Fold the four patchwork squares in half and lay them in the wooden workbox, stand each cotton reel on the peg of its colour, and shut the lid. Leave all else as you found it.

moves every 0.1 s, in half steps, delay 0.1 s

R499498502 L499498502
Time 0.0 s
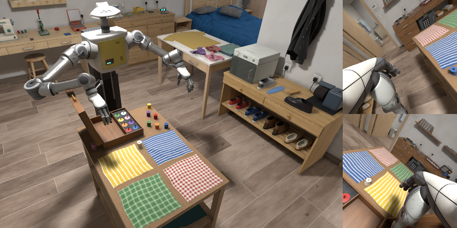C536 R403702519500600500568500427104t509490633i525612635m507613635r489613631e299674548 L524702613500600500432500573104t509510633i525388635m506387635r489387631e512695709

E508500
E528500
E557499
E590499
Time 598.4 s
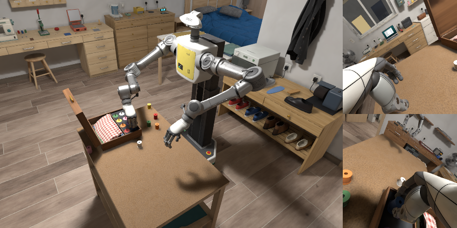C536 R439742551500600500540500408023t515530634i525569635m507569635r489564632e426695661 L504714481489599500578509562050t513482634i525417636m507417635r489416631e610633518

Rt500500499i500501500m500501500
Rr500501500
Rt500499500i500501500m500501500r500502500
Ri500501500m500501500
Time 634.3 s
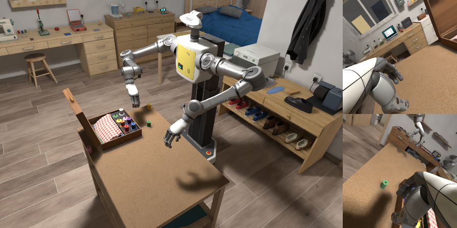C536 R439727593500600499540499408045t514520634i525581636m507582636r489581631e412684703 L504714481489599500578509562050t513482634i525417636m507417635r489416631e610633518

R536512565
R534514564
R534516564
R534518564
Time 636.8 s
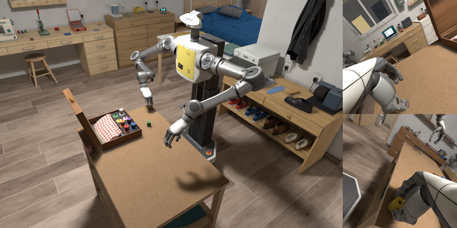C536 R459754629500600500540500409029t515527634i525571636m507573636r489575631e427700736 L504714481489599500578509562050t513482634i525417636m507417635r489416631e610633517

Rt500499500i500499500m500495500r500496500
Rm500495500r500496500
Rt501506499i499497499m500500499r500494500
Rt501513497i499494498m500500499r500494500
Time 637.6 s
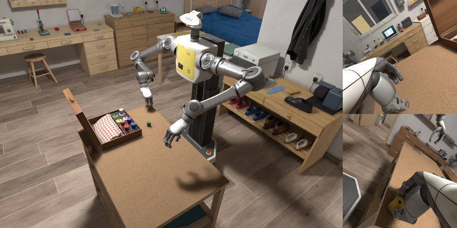C536 R459754629500600500540500409024t515529634i525569636m507569635r489564631e427700736 L504714481489599500578509562050t513482634i525417636m507417635r489416631e610633517

Rt501509498
Rt500509498
R501496503t500509498
R501486503t500509498
R501472503t500509498
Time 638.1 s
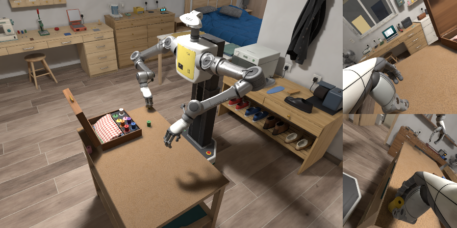C536 R459754629500600500540500409024t515529634i525569636m507569635r489564631e427700736 L504714481489599500578509562050t513482634i525417636m507417635r489416631e610633517

R501456503t500509498
R497444498t500509498
R489436488t500509498
R478434476t500509498
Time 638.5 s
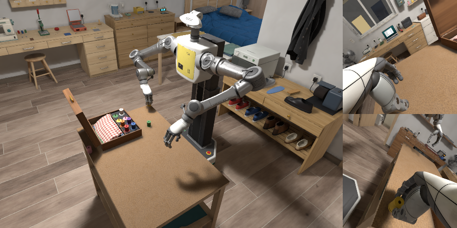C536 R459747629500600500540500409024t515529634i525569636m507569635r489564631e424696736 L504714481489599500578509562050t513482634i525417636m507417635r489416631e610633517

R467442463t500509498
R459452453t500509498
R455464445t500509498
R453474444t500511498m500497499
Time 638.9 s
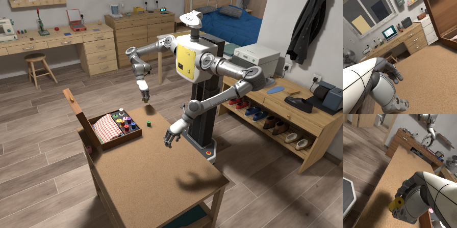C536 R453735622500600500540500409024t515529634i525569636m507569635r489564631e417688728 L504714481489599500578509562050t513482634i525417636m507417635r489416631e610633517

R451480443t500512497i499492498
R451482440t500513497i499491498m499496499
R451484440t500513496i499491497
R450486442t500513497
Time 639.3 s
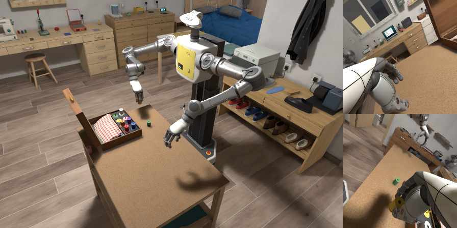C536 R443730610501600500541500409023t515529634i525569636m507569635r489564631e413683717 L504714481489599500578509562050t513482634i525417636m507417635r489416631e610633517

R450488442t500513497
R448490441t500513497
R450494442t500513497
R450496442t500513497
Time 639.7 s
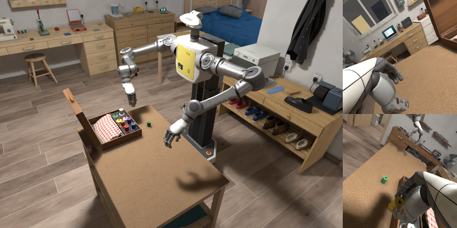C536 R431727595501600500541500409023t515529634i525568635m506568635r489564631e411681705 L504714481489599500578509562050t513482634i525417636m507417635r489416631e610633517

R450496442t500513497
R448498441t500513497
R448502441t500513497
R450506445t500513497
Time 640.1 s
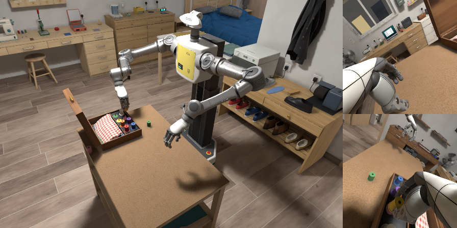C536 R422727584501600500541500409023t515529634i525568635m506568635r489564631e410679692 L504714481489599500578509562050t513482634i525417636m507417635r489416631e610633518

R458512455t500513497
R468518469t500513497
R481522482t500513497m501497499
R493522493t499513497
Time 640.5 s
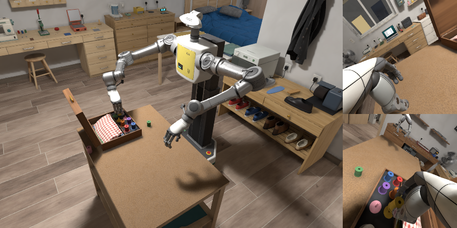C536 R411730572501600500541500409023t515529634i525568635m506568635r489564631e412679681 L504715481489599500578509562050t513482634i525417636m507417635r489416631e610633518

R497512501t499510497i499493498m500498499
Rt499509498m500498499
R501498503t499509498
Rt499509498
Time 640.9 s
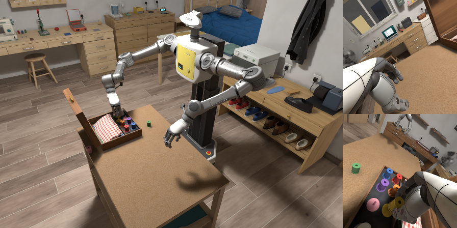C536 R410733571501600500540500409023t515529634i525568635m506569635r489564631e413681679 L504714481489599500578509562050t513482634i525417636m507417635r489416631e610633518

Rt499509498
R501504503501500503500t499509497e499494494
R502508504t499509497
R502510504t499509498
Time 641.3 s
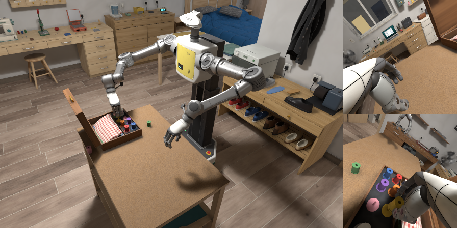C536 R410733571500600500540500409023t515529634i525568635m507568635r489564631e413680679 L504714481489599500578509562050t513482634i525417636m507417635r489416631e610633518

R501510503t499509498
R501510503t499509498
R501510503t499510498i499494498
R502510501t499510498
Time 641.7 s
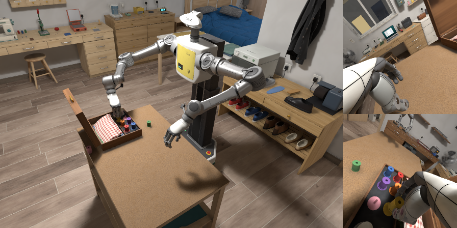C536 R410736571499600500540500409023t515529634i525568635m507568635r489564631e413681679 L504714481489599500578509562050t513482634i525417636m507417635r489416631e610633518

R502510501t499509498
R502510504t499509498
R502510504t499509498
R501510503t499509498
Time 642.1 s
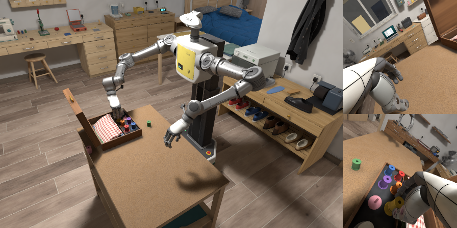C536 R410738571499600500540500409023t515529634i525568635m507569635r489564631e413682679 L504714481489599500578509562050t513482634i525417636m507417635r489416631e610633518

R501510503t499509498
R501510503t499509498
R501508503t499509498
Rt499509498
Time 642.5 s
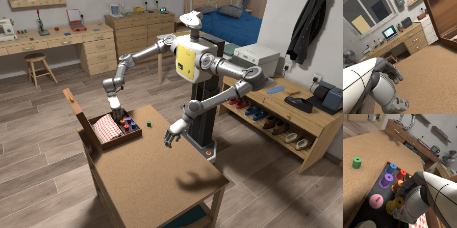C536 R410741571499600500540500409023t515529634i525568635m507569635r489564631e414684679 L504714481489599500578509562050t513482634i525417636m507417635r489416631e610633518

Rt499509498
Rt499509498
Rt499509498
Rt499506499i499496499m500499499
R501498503498500499500t500501500i500499500m500499500
R501496503t500499500i500501500m500501500
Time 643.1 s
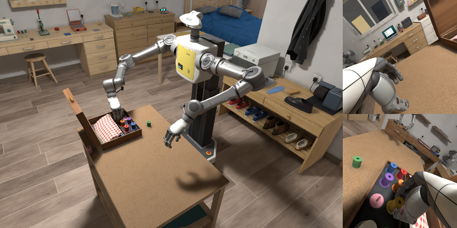C536 R410742571499600500540500409024t515529634i525568635m507569635r489564631e414684679 L504714481489599500578509562050t513482634i525417636m507417635r489416631e610633518

Rr500501500
Ri500501500m500501500r500502500
Rt500499500i500501500m500502500
Rt499496500i500504500m500504500r500504500
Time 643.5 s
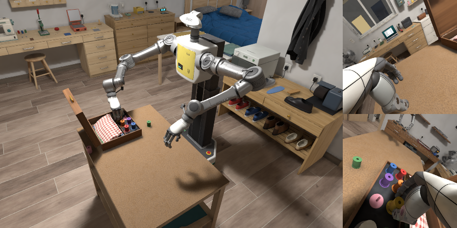C536 R410741571500600500540500409026t515527634i525570635m507570635r489564631e414684679 L504714481489599500578509562050t513482634i525417636m507417635r489416631e610633518

Rt499493500i500509500m500509500r500510500
R501496503t499493500i500510500m500509500r500514500
R501486503t499496500m500507500
R501474503t500499500r500507500
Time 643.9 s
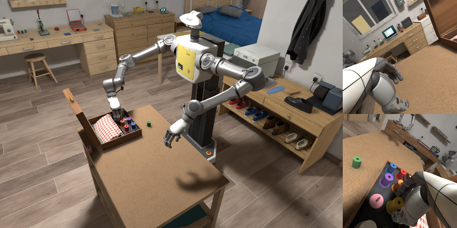C536 R410741571500600500540500409041t514521634i525578635m507578635r489575631e414684679 L504714481489599500578509562050t513482634i525417636m507417635r489416631e610633518

R501462503
R505454503501500498500
R518450505
R534454503
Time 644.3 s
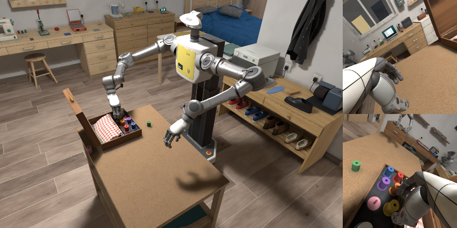C536 R410734571500600500540500409045t514520634i525581635m507581635r489581631e413681680 L504714481489599500578509562050t513482634i525417636m507417635r489416631e610633518

R553466504
R564480505
R569490505
R570494504
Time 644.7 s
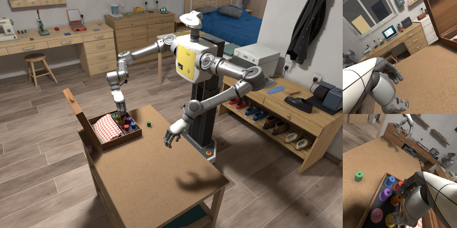C536 R418728571500600500540500408045t514520634i525581635m507581635r489582631e412679681 L504714481489599500578509562050t513482634i525417636m507417635r489416631e610633518

R572500505
R572504505e505512496
R570508506
R569510505
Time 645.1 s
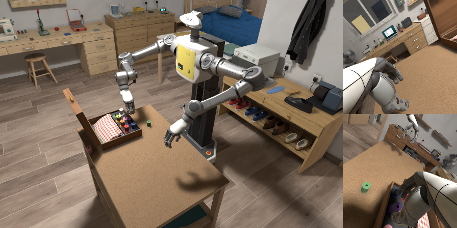C536 R434727572500600500540500408045t514520634i525581635m507581635r489582631e413681681 L504714481489599500578509562050t513482634i525417636m507417635r489416631e610633518

R569516505
R567518504
R566524506
R562530505
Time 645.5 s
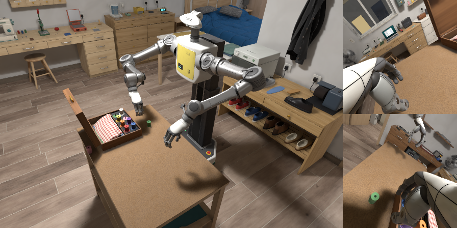C536 R449731572500600500540500408045t514520634i525581635m507581635r489582631e415686679 L504714481489599500578509562050t513482634i525417636m507417635r489416631e610633518

R557536505
R548546504
R534556503
R519560503
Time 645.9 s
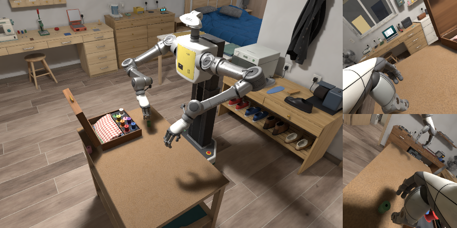C536 R460738572500600500540500409045t514520634i525581635m507581635r489582631e419694677 L504714481489599500578509562050t513482634i525417636m507417635r489416631e610633518

R511554502
R503548502
R499536502
R501524503
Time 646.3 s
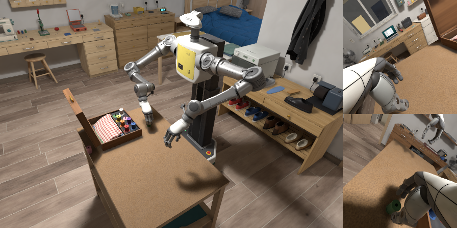C536 R463749572501600500540500409045t514520634i525581635m507581635r489582631e423701678 L504714481489599500578509562050t513482634i525417636m507417635r489416631e610633518

R501510503
hold
hold
Rt501503500i500497500m500498500r500498500
Rt501506500i500495500m500496500r500495500
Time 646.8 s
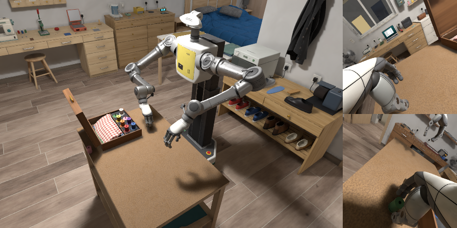C536 R463754572500600500540500409045t514520634i525581635m507581635r489582631e424703678 L504714481489599500578509562050t513482634i525417636m507417635r489416631e610633518

Ri500495500m500496500
Rt501504500i500495500m500496500r500495500
Rt501504500i500495500m500496500r500496500
Ri500495500m500496500r500496500
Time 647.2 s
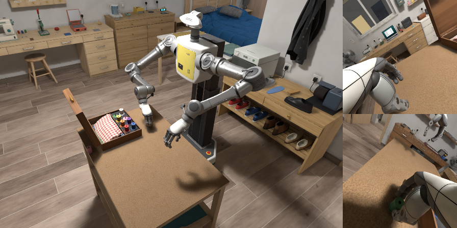C536 R463754572500600500540500409034t515526634i525575635m507577635r489576631e424703678 L504714481489599500578509562050t513482634i525417636m507417635r489416631e610633518

Rt501503500i500495500m500496500r500496500
Rt501503500i500495500m500496500r500496500
Rt501504500i499494500m500496500r500496500
Rt500499500i499500500m500496500r500496500
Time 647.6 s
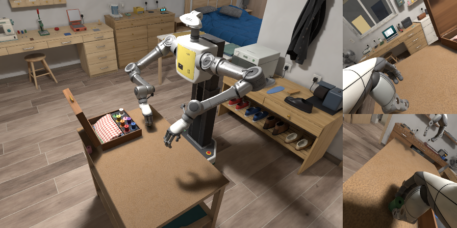C536 R463754572500600500540500409026t515529634i525570636m507572635r489571631e424703678 L504714481489599500578509562050t513482634i525417636m507417635r489416631e610633518

Rm500496500r500496500
Rt500504499i500496499m500501500r500494500
Rt501511498i500492498m500500499
Rt501513497i499492498m500499499
